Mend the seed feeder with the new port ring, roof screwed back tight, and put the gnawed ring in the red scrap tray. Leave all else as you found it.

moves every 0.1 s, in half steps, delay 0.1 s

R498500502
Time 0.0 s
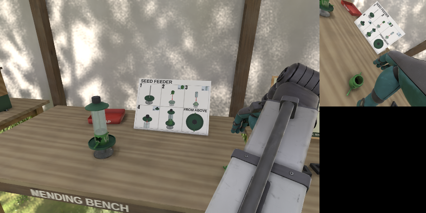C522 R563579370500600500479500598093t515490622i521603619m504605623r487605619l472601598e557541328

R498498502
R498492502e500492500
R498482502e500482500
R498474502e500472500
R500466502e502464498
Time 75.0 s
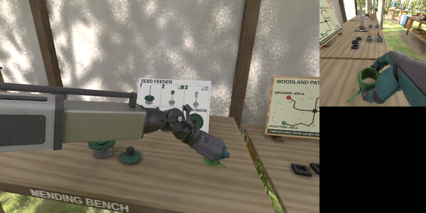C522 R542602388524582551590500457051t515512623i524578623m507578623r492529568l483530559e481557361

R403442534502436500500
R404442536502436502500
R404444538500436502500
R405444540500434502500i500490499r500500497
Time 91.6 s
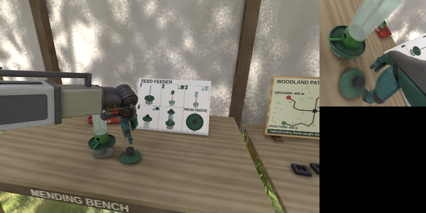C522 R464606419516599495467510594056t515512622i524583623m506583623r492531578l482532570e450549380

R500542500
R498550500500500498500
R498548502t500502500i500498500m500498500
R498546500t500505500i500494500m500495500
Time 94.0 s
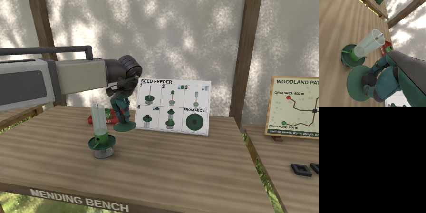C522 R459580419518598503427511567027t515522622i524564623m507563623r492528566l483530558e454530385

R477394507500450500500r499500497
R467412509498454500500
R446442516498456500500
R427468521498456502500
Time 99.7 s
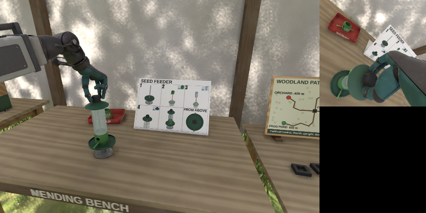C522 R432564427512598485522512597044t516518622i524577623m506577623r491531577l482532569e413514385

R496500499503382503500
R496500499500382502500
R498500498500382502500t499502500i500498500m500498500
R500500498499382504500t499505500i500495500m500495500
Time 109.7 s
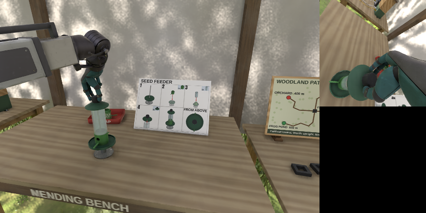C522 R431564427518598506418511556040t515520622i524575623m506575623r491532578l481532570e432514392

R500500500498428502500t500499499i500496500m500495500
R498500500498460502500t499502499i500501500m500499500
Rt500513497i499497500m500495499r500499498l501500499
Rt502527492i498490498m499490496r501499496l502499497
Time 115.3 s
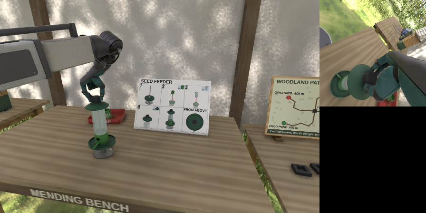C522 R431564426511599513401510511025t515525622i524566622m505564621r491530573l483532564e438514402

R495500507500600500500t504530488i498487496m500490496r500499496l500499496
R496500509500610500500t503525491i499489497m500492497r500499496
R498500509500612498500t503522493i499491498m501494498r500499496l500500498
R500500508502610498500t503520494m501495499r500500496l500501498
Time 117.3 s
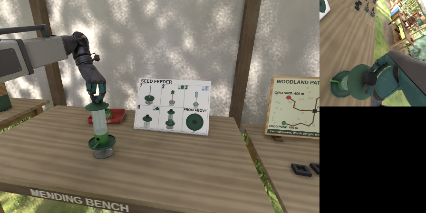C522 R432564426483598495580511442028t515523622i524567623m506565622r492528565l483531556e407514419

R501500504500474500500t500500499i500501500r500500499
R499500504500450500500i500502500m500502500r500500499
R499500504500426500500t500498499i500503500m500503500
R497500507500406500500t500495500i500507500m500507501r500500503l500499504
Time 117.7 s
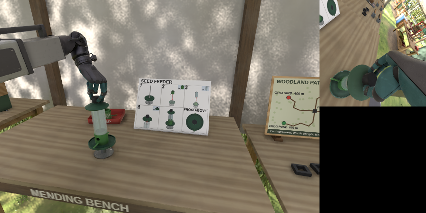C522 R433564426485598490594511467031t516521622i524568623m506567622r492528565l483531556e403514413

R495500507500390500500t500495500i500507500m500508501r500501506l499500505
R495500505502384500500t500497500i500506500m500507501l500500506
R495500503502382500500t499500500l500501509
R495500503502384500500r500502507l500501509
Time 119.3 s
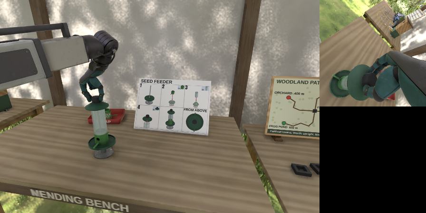C522 R431564426514598512403511522033t515522622i524570623m507571623r492532578l482532570e436514399

Rt500510497i499497499m499496498r500499498l501500499
Rt502526492i499489498m499490496r500499496l501499497
Rt504538484i498482495m499483493l502499496
R496500501500504500500t505539482i498482495m499485494r500499496l502499496
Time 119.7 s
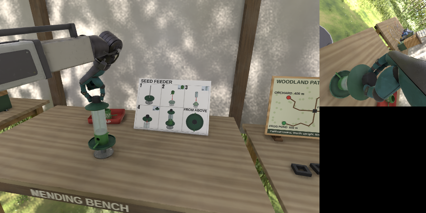C522 R431564426511599513401510505027t515524622i523567622m506565621r492531576l482532568e438514403

R495500503500524500500t505540481i498480494m500484493r500499496l502500496
R495500503500550500500r500499496l501499496
R495500505500580500500t505538483i498482495m500486494r500499496l501499496
R495500507500600500500t505534485i497485496m499488495r500499496l500499496
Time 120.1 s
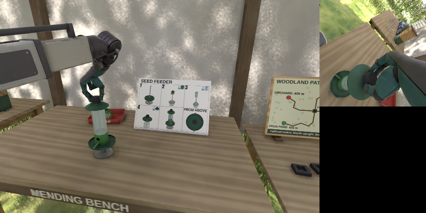C522 R431564427513599511403510523025t514525622i525565622m507565621r492530572l484531563e437515399

R497500507500608500500t506529489i497489497m498490497r500499496
R498500509500612500500t506524492i498492498m499493498r500499496l500500498
R500500508502612498500t505520494i498493499m499495499r500499496l501501498
R501500506502612498500t505517495i499495499m500497499r500500496
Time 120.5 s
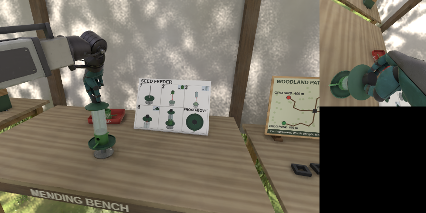C522 R432564427516599496456511589026t514524622i524566623m506565622r492529568l483530559e422515386

R501500506502610498500t504515496i499495499l500501499
R501500506502610498500t504513497i499495499m500498499r500500497
R501500504502610498500t503516496i499494499m500496499
R503500503500610498500t504521493i499491498m500494498
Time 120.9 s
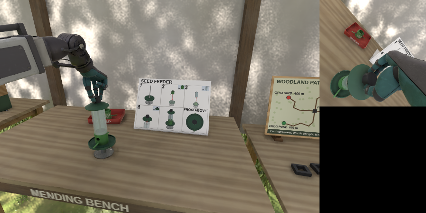C522 R432564427510598486525511596027t515524622i524566623m506565622r492529565l483531557e411515386

R505500503500610498500t504522492i498489497m500492497
R504500501500612498500t505524492i498487497m500490497l501500500
R504500501500612498500i498488497
R504500499498612498500t505525492
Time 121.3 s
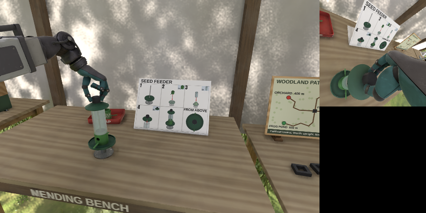C522 R432564426497598483587511547026t515525622i523566623m506565622r492528564l483531557e402515396

R502502500498610498500
R502502498498608500500t504523492i499489497m499492497
R502500498498590500500t503521494i499490498
R502500500498568500500t502516496i499492499m500495499
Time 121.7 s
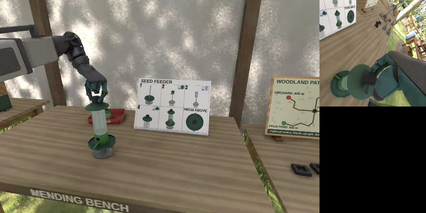C522 R432564426485598492592511461026t516524622i524566623m506565622r493528564l483531556e405514416

R502502500498538500500t501505499i499498500m500498500
R500502500498510500500t501500500i499500500m501500500r500500501
R500502502498490500500t501500500i500501500m500501500r500500501
R501500504500474500500i500501500r500500499
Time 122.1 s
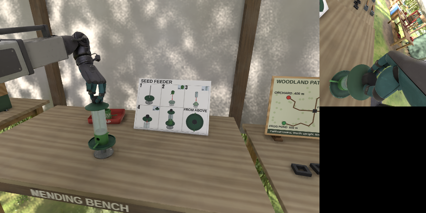C522 R433564426483598495581511442028t515522623i524567623m506565623r493528564l483531556e407514419

R499500504500450500500t500500499i500502500m500502500r500500499
R499500506500426500500t500498499i500503499m500504499
R497500507500406500500t499495499i500507500m500509500r500500503l500500503
R495500507502392500500t499494499i500508500m500509500r499500503l499500505
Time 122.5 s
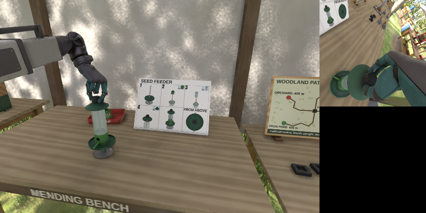C522 R433564426486598489596511474032t516521622i523569623m506568622r493528564l483531557e403515413

R495500505502386500500t499497500r499502508l499501510
R493500506502384500500t500500501r499501506l500500506
R493500504502384500500t500502501
R493500504502384500500t500502500r500501503l500501502
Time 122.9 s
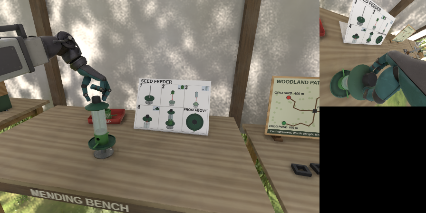C522 R432564427498598481584512553045t515516622i523576623m506576622r492530572l482531564e402515396

R494500501502384502500r500501503l500501502
R494500499502384502500l500501502
R494500499502384502500r499501503l500501505
R496502499502384502500
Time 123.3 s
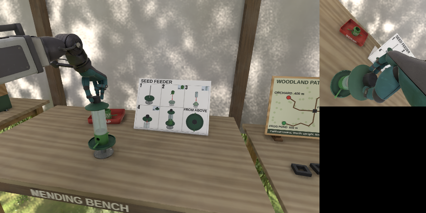C522 R431564427514598488503512599043t515518622i523577623m506577622r492530576l482532567e416515385

R497502497501384504500
R497500495499384504500t500501500i500498500m500499501
R499500496498384502500t500505500i500495500m500496501
R499500496498386502500t500508500i500495500m500492500
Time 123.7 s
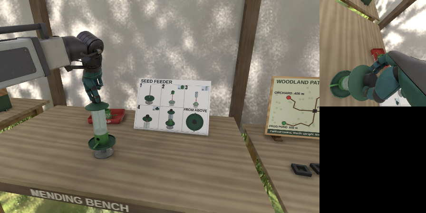C522 R431564426518598501434511574043t515518622i523576623m506577623r491531578l482532570e427515388

R502500498499404504500t500506500i500494500m500494500
R502500500499428504500t499499500i500494500m500494500
R500500502498460502500t499504499i500498500m500498500
Rt500517495i499493498m500493497r500499497l501500498
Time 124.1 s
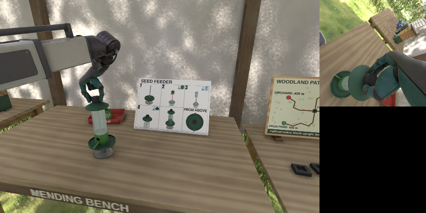C522 R431564426511598514401510510032t516521622i523568623m506568623r491531578l482532570e438515401

Rt503531488i498487496m499487494r501499496l501499496
Rt504540481i498482494m499482491l502499496
R496500501500504500500m499483493r500499496l502499496
R495500503500524500500t504539482i498482495m500482493r500499496l502500496
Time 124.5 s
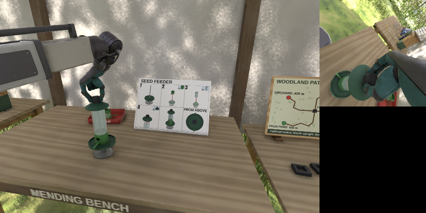C522 R431564426511599513401510508026t516525621i523565622m506566622r492530575l483531567e438515402

R493500506498550500500i498483495m500482492r500499496l501499496
R494500508498580500500t505539481r500499496l501499496
R494500510500600498500r500499496l500499496
R496500509502610498500
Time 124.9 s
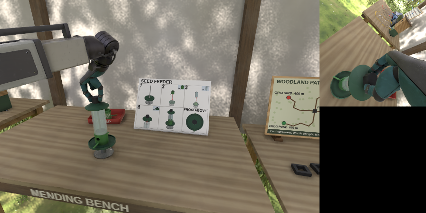C522 R431564426515599508409510541025t515525622i523564622m507566622r492529571l484530562e435515395

R496500509502610500500r500499496
R498500509502610500500r500499496l500501498
R500500508500610500500
R502500508502612500500
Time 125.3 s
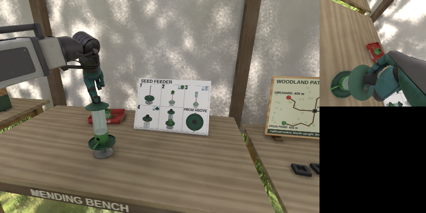C522 R431565427515599492477511597025t515525622i523564622m507566622r492528567l483530558e418515385

R502500508502612498500r500500497
R504500507500610498500
R505500505500610498500
R505500505500610498500
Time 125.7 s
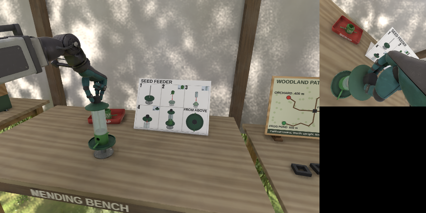C522 R432565427505598483555511583025t515525622i523564622m507566622r492528565l483531557e405515390

R505500503500608498500
R504500501500598498500
R504500501498584498500t507539481r500501498
R504500501498570500500
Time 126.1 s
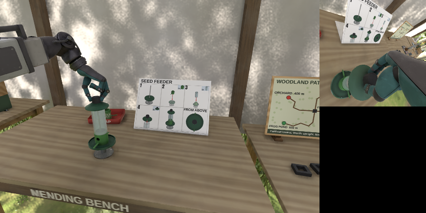C522 R432565427494599484595511530025t514525622i523564622m508566622r492528565l483531557e401515400

R504500499498560500500
R503500497498552500500t510540480m497481491
R503500497498548500500
R502500498498544500500
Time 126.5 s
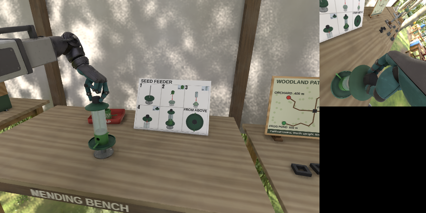C522 R433565427488599488598511486025t511525622i524563622m507567622r492529564l483531556e402515410

R501500496498542500500t514540480m500481492
R501500496498540500500
R501498496498534500500
R501500496498522500500t516540479
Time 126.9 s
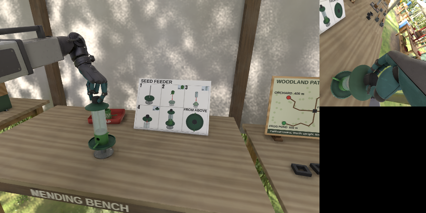C522 R433565427485599492590510458024t509525621i524563622m506566622r492529564l483531556e405515416

hold
Rt519540479m498480491
R501498496500504502500
Rt520541478
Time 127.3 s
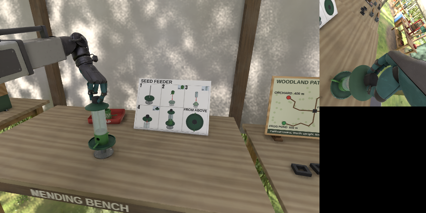C522 R433565427485599493587510451024t508525621i525562622m507567622r492529564l483531556e406515418

Rt516533487i497489497m500485494
Rt506512497i499496499m501495498r500500499
Rt499500500i499500500m501501500r500499500
R500500500t499500500i499500500r499500500
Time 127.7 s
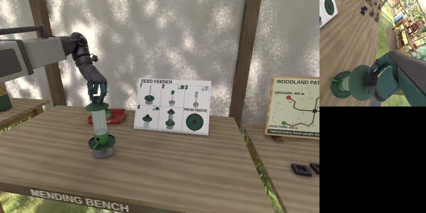C522 R433565427484599493586510451025t509525622i525563622m506566622r492529564l483531556e406515418

Rt499500499m500502500r500500499
Ri500501500m500502500r500501500
Rt500499499i501502500m500504500
Rt503495499i500509500m500507500r500500503l500500503
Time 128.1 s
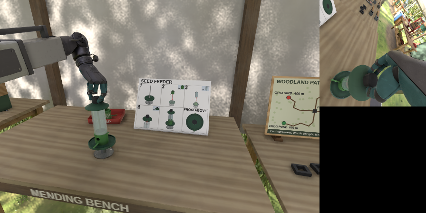C522 R433565426484598493586510450030t508522621i525565622m506568622r492529565l483531557e406515418

Rt505492500i500515500m500510501l499500505
Rt506495501i499511501r499502509l499501510
R500496502t504497501i499508501m500506501r499502508l500500506
R500482502t502496500i499507500m500507500
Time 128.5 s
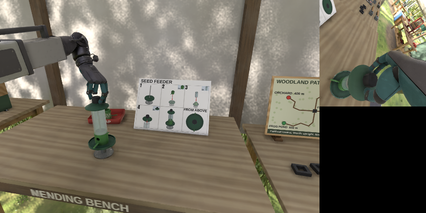C522 R433565426484598493586510449047t512516621i525578623m506577623r492529569l482531562e406515418

R498466502t501494500i499508500m500508500r500501503l500501502
R491452506500494500500r500501503l500501505
R482446510500484500500i500502500m500502500l500501505
R464448521500466500500i500499500
